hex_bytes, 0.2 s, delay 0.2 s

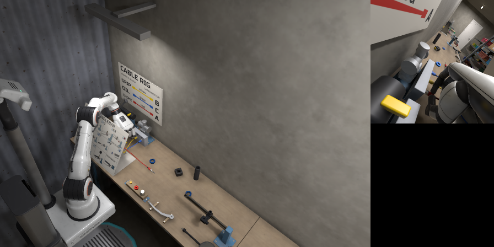R -284 1396 1350, 6 100 -3, 71 -6 -70, 0, tips 25 54 154, 26 79 157, 9 64 89, -14 61 80, -31 60 72. Base. Camera 1439, 5 68 74, 100 -8 0

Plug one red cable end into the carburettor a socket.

84C8017FF800800800FF3800800800800800800800800800800800800800800800800800800
